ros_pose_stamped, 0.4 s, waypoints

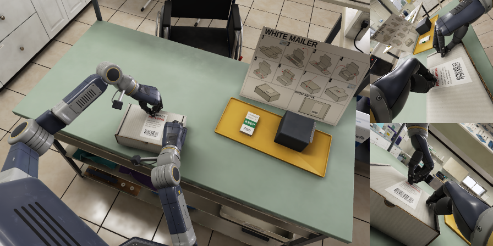R 539 -30 932, 59 6 -81, 80 10 59, 0, tips 13 49 122, 22 53 126, 3 51 125, -13 50 122, -27 49 110. L 592 61 937, -1 -6 -100, -28 96 -5, 0, tips 13 -44 123, 21 -49 125, 4 -50 124, -13 -51 121, -27 -53 109. Base. Camera 68 -159 1753, 53 9 -84, 24 -97 4
right_pose: {position: {x: 0.5392, y: -0.0300, z: 0.9320}, orientation: {x: 0.630, y: 0.711, z: 0.229, w: 0.212}}
right_gripper: {position: 0.0000}
right_thumb: {thumb_x: 0.0131, thumb_y: 0.0488, thumb_z: 0.1216}
right_index: {index_x: 0.0215, index_y: 0.0525, index_z: 0.1263}
right_middle: {middle_x: 0.0034, middle_y: 0.0511, middle_z: 0.1252}
right_ring: {ring_x: -0.0129, ring_y: 0.0498, ring_z: 0.1219}
right_little: {little_x: -0.0273, little_y: 0.0486, little_z: 0.1097}
left_pose: {position: {x: 0.5919, y: 0.0615, z: 0.9373}, orientation: {x: 0.140, y: -0.990, z: 0.027, w: 0.006}}
left_gripper: {position: 0.0000}
left_thumb: {thumb_x: 0.0128, thumb_y: -0.0440, thumb_z: 0.1230}
left_index: {index_x: 0.0209, index_y: -0.0485, index_z: 0.1249}
left_middle: {middle_x: 0.0042, middle_y: -0.0504, middle_z: 0.1244}
left_ring: {ring_x: -0.0126, ring_y: -0.0511, ring_z: 0.1214}
left_little: {little_x: -0.0273, little_y: -0.0532, little_z: 0.1095}
base: {forward: 0.0000, left: 0.0000, turn_left: 0.000}

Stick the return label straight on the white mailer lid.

right_pose: {position: {x: 0.5401, y: -0.0357, z: 0.9500}, orientation: {x: 0.636, y: 0.714, z: 0.218, w: 0.197}}
right_gripper: {position: 0.0062}
right_thumb: {thumb_x: 0.0152, thumb_y: 0.0317, thumb_z: 0.1244}
right_index: {index_x: 0.0220, index_y: 0.0612, index_z: 0.1267}
right_middle: {middle_x: 0.0029, middle_y: 0.0623, middle_z: 0.1264}
right_ring: {ring_x: -0.0133, ring_y: 0.0627, ring_z: 0.1228}
right_little: {little_x: -0.0302, little_y: 0.0617, little_z: 0.1111}
left_pose: {position: {x: 0.5877, y: 0.0760, z: 0.9713}, orientation: {x: 0.140, y: -0.990, z: 0.026, w: 0.007}}
left_thumb: {thumb_x: 0.0154, thumb_y: -0.0360, thumb_z: 0.1230}
left_index: {index_x: 0.0215, index_y: -0.0604, index_z: 0.1264}
left_middle: {middle_x: 0.0041, middle_y: -0.0615, middle_z: 0.1254}
left_ring: {ring_x: -0.0131, ring_y: -0.0621, ring_z: 0.1224}
left_little: {little_x: -0.0293, little_y: -0.0647, little_z: 0.1110}
base: {forward: 0.0006, left: -0.0005, turn_left: 0.001}
